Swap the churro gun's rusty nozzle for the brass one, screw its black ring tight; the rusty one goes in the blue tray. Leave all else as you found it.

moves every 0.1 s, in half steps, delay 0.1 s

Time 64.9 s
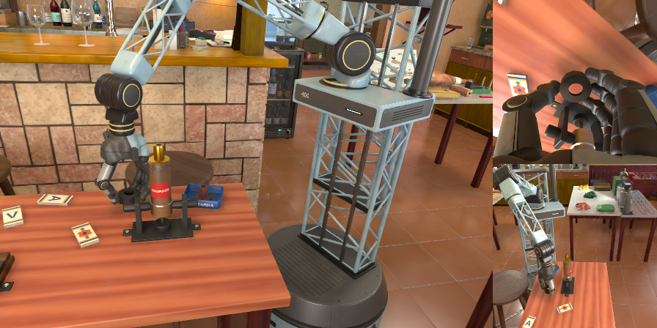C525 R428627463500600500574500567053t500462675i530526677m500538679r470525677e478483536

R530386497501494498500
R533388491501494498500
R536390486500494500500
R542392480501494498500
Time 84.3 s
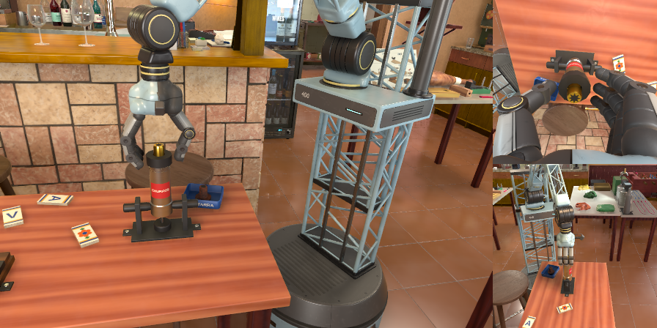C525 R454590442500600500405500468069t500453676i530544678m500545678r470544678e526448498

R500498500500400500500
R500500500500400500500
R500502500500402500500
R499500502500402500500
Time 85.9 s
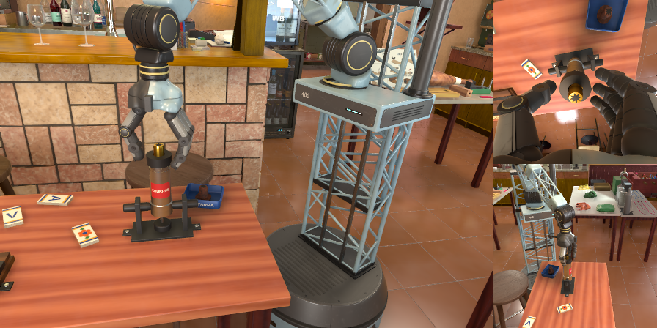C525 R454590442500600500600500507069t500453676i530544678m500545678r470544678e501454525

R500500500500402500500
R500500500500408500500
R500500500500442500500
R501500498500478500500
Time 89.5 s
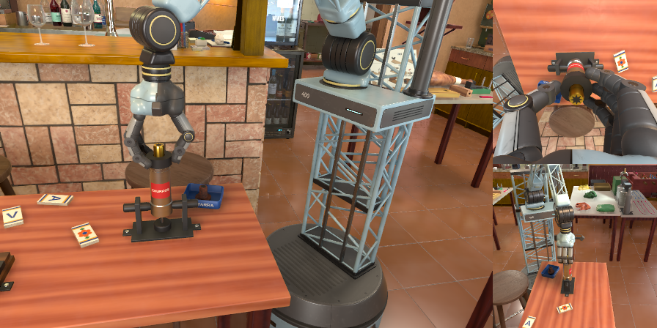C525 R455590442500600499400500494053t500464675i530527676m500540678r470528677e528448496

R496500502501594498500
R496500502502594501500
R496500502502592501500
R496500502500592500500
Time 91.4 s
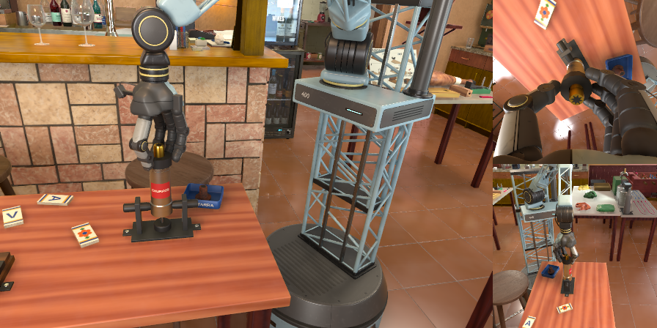C525 R454590442500600500539500592055t500462676i530527676m500541679r470528677e544455474

R500500500500498500500t500500499m500501500r500502500
R500500500500496500500t500498500i500504500m500503500r500504500
Rt500493500i500510501m500506500r500509501
R500500500500494500500t500490500i500515501m500508500r500513501
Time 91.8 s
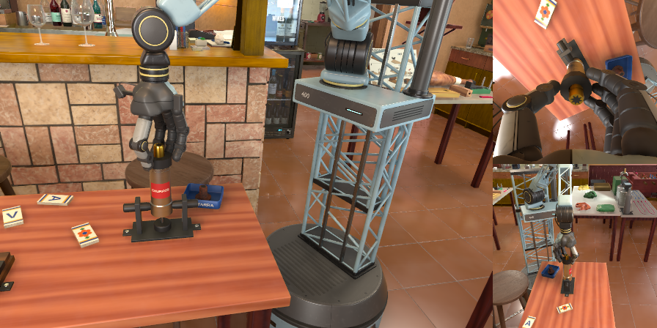C525 R454590442500600500538500593058t500461675i530529676m500542679r470530677e544455474

R500500500500476500500t500492500i500513501m500505500r500512501
R500500500500454500500t500497500m500502500
R501500503500430500500m500499499
R501500503500414500500m500498499
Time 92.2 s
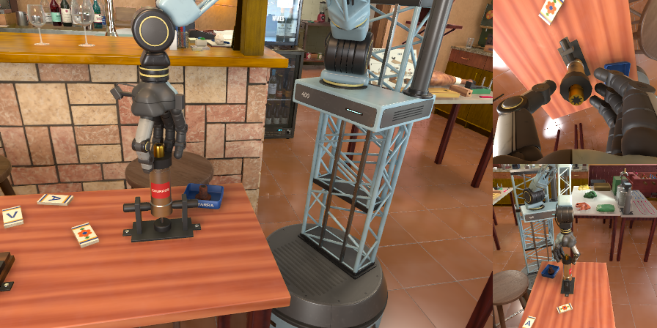C525 R454591442500600500521500598073t500453676i530543678m500548679r470543678e542454476

R499498502500406500500m500497500
R500498500500404500500
R502500501500404500500m500498500
R502500501500404500500
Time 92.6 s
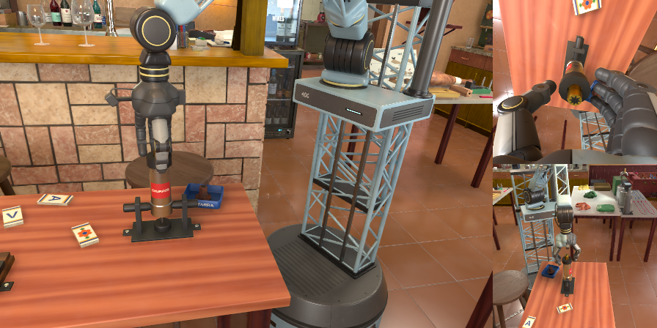C525 R454590442500600500457500590070t500453676i530544678m500546678r470544678e537451483

R501498503500404500500i500501501
R501498503500404500500
R500500500501404498500
R500500500501404498500
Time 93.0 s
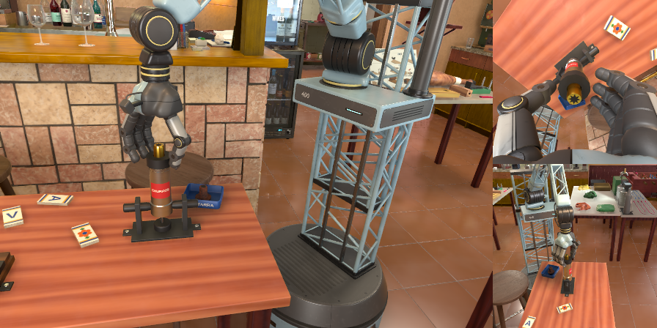C525 R454590443499600500409499541068t500453676i530545678m500545678r470544678e532449490

R500500500500404500500
R500498500500404500500
R500498500500404500500
R500500500500404500500
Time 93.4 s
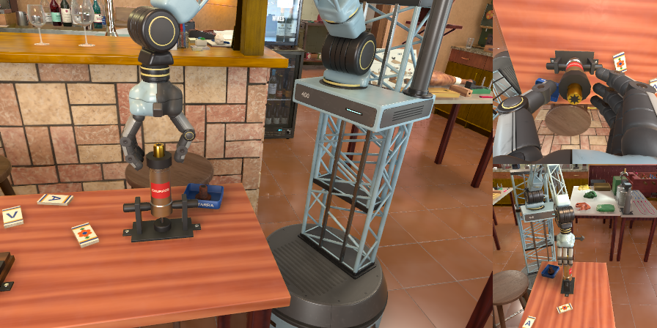C525 R455590443500600500404500472068t500453676i530545678m500545678r470544678e526448497

R499500502500404500500
R500500500500404500500
R500502500501404498500
R502500501501404498500
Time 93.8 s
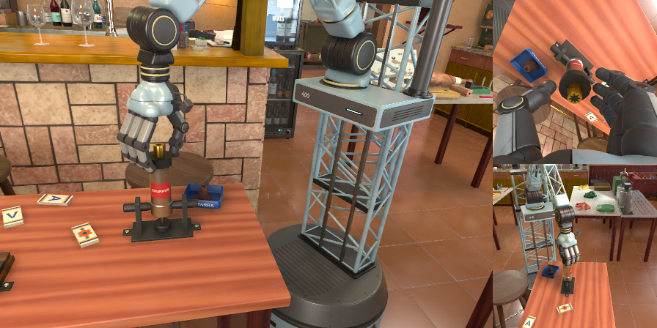C525 R454590442499600500445500417068t500453676i530545678m500545678r470544678e520448504

R499500502500406500500
R499498502500406500500
R500500500500404500500
R500500500500404500500
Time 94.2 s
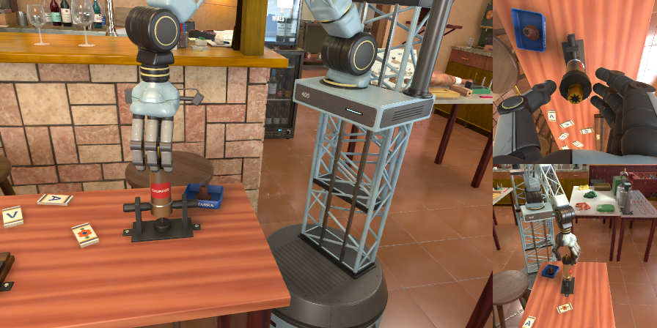C525 R454590443500600500511500401068t500453676i530545678m500545678r470544678e514449510

R499500502500404500500
R499500502500404500500
R500500500500404500500
R500500500500404500500
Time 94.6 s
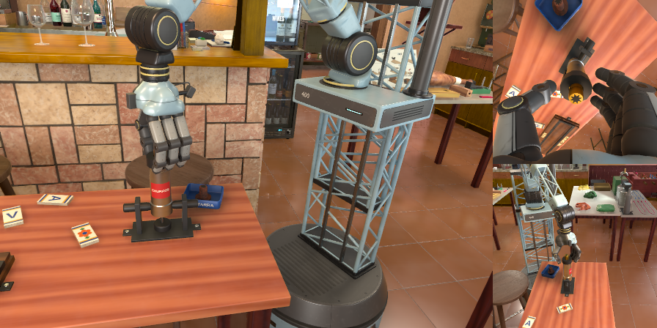C525 R454590443500600500573500431068t500453676i530545678m500545678r470544678e508451517

R500500500501404498500
R500502500501410498500
R498500499500444500500
R500500500500480500500
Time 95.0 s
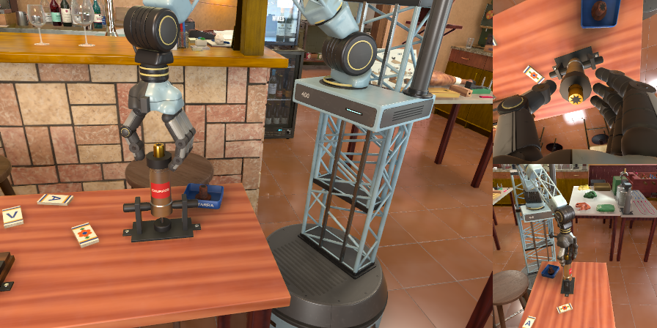C525 R454590443500600500600500493068t500453676i530545678m500545678r470544678e502454523

hold
R501500498500500500500
Rt500502500i500498500m500498500r500498500
R500498500t500505500i500494500m500495500r500495500
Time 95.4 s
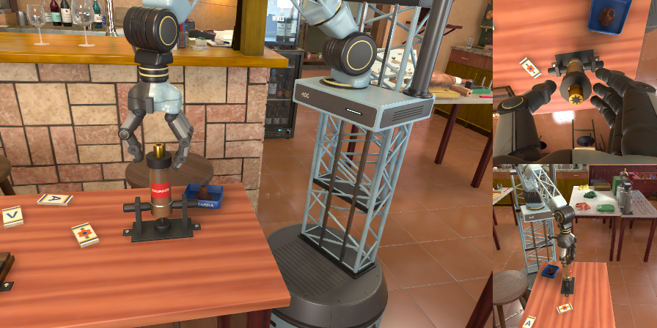C525 R454590442500600500600500502068t500453676i530545678m500545678r470544678e501455524

R497500501500502500500t500508500i500491500m500492500r500491500
Rt500511500i500489500m500489500r500489500
R500500500500506500500t500512500i500488500m500498500r500488500
R500500500500524500500t500510500i500494499m500501500r500495500
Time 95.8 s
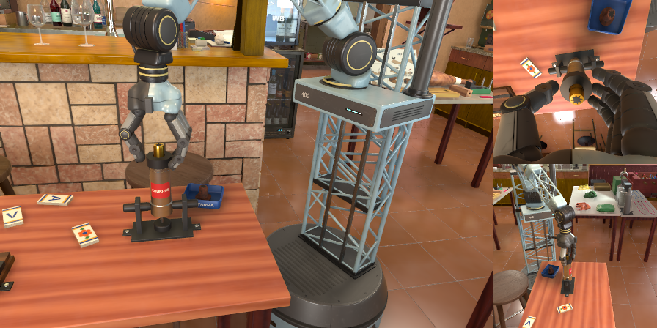C525 R454590442500600500600500502058t500459676i530537679m500540678r470537678e501455524

R500500500500546500500t500499500i500495500r500495500
R502500501500568500500t500509498i500496499m500492499r500497499
R502500501500584500500t500518494i500491497m500485497r500491497
R501500503500590500500t500529490i500488496m500482497r500488496
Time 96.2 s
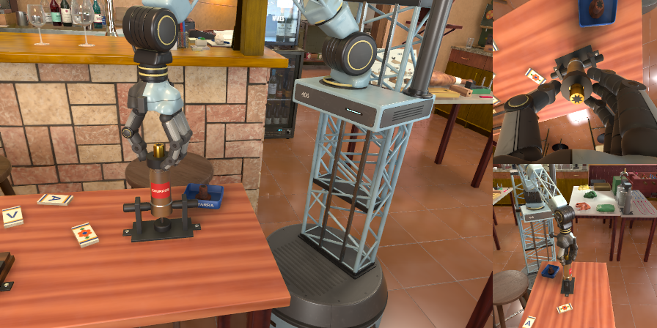C525 R454590443500600500596500472055t500463676i530529678m500541678r470529678e504453521

R502500501500592500500
R502498501499592502500t500528490i500490497m500480496r500490497
R503498499499590502500t500527491
R503498499500590500500
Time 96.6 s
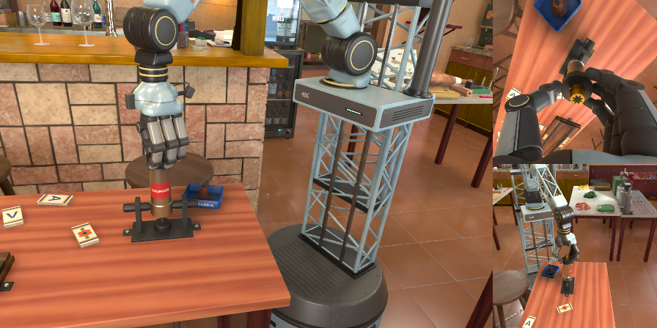C525 R454591443500600500558500419052t500466675i530526677m500541678r470526677e510450515

R501498498500592500500
R501498498500592500500
R501498498500590500500
R499498497500590500500
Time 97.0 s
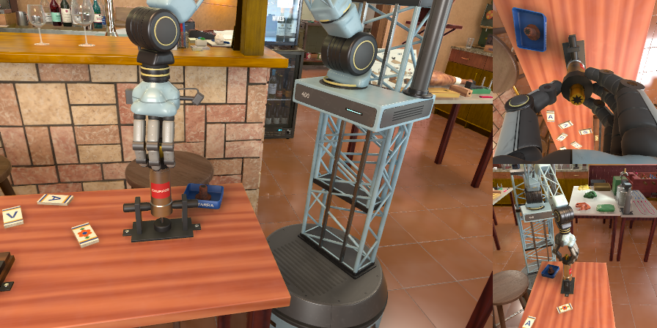C525 R455591443500600499496500400051t500466675i530526677m500541678r470526677e515449509

R499498497502592501500
R499498497502592501500
R498498496500590500500
R497498498500590500500
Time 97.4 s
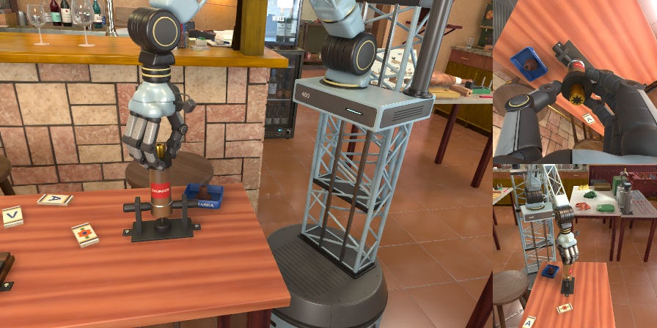C525 R455591443500600500435500424052t500466675i530525677m500540678r470526677e521448503

R497500498500592500500
R497500498500592500500
R497500498500592500500
R496500500500590500500
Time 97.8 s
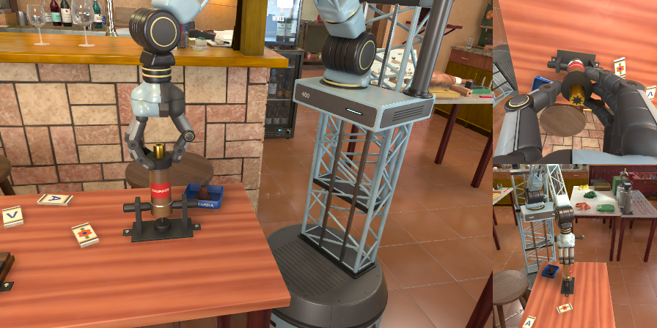C525 R456591442500600500402500480051t500466675i530525677m500540678r470526677e527448496

R496500500500590500500
R495500501500592500500
R495500501500588500500
R495500501500570500500i500491498r500492498
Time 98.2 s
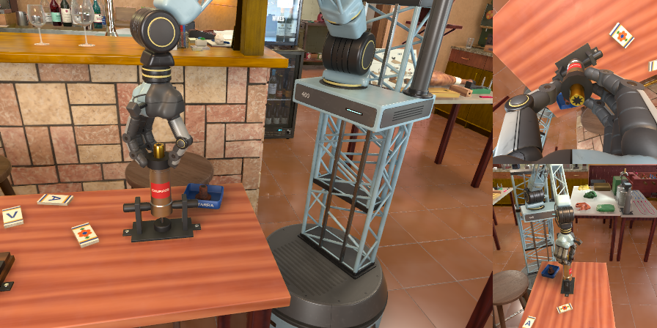C525 R455591442500600500410500544051t500466675i530525677m500540678r470526676e532449490

R496500502500550500500
R495500504500540500500
R495500504500538500500
R495500504501538498500
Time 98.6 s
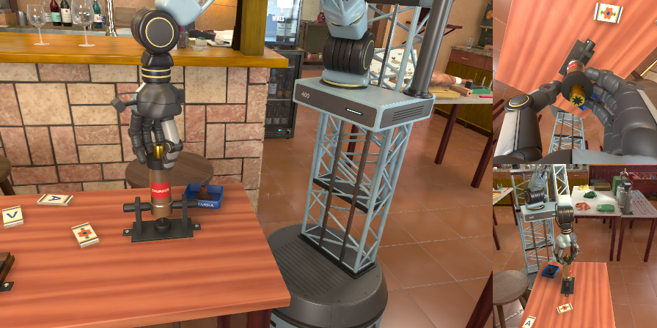C525 R455591442500600500436500577051t500466675i530525677m500540678r470526677e535450485

R495500504501538498500
R495500504500538500500
R497500505500538500500t500526491i500492498m500481496
R497500505500538500500
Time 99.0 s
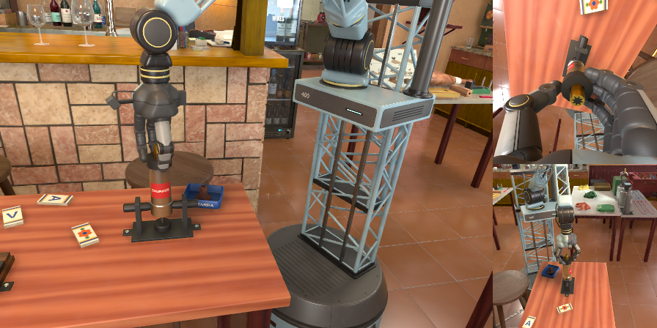C525 R455591442500600500460500592051t500466675i530525677m500540678r470526677e538452482

R497500505500538500500
R497500505500538500500
R497500505500538500500
R497500505498538499500
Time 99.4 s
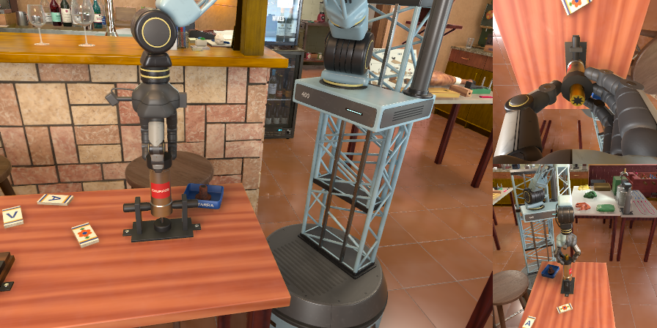C525 R455591441500600500487500599052t500466675i530525677m500540678r470526677e540453479

R497500505498538499500
R497500505500540500500
R500500504500540500500
R500500504500542500500
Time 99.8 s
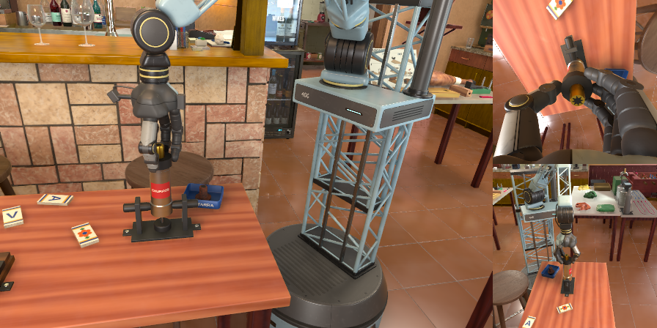C525 R454591442500600500514500599052t500466675i530525677m500540678r470526677e542454476

R500500504500540500500
R500500500500494500500t500525492i500495498r500492498
R502500501
hold
